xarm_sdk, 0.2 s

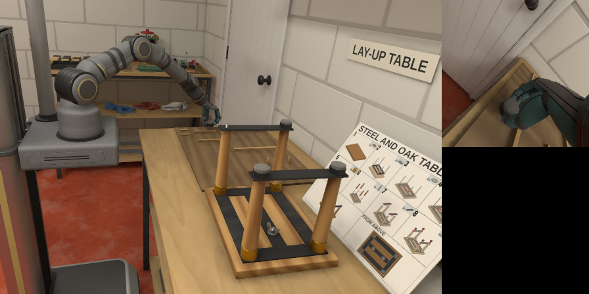R 594 302 43, 3 0 -100, 100 -1 3, 27, tips 13 18 104, 20 59 105, 5 58 105. Base. Camera 167 -1115 571, 30 87 -40, 95 -29 9
arm.set_servo_cartesian([593.7, 301.9, 43.1, 178.4, 0.0, 89.4])
arm.set_gripper_position(290)
arm.move_thumb(13.0, 18.2, 104.3)
arm.move_index(20.3, 59.1, 105.3)
arm.move_middle(4.7, 57.6, 105.4)
base.move(0.0, 0.0, 0.0)

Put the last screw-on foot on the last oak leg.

arm.set_servo_cartesian([595.3, 289.3, 92.4, 178.4, 0.1, 90.9])
arm.set_gripper_position(138)
arm.move_thumb(14.5, 38.5, 98.7)
arm.move_index(19.0, 49.1, 103.0)
arm.move_middle(4.6, 47.9, 102.1)
base.move(0.1, 0.0, 0.0)
